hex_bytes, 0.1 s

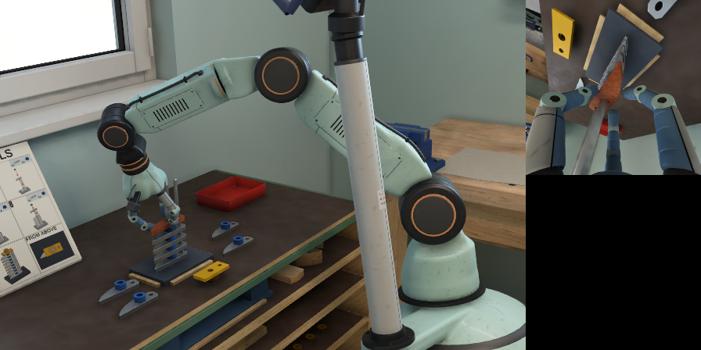R -243 581 1426, 23 93 30, -79 0 61, 41, tips 0 -34 147, 22 12 147, -23 14 146. Base. Camera 707, -1 32 95, 100 4 0

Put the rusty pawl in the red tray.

800800800800800800C058008008007EF7F680080E7F8800800800800
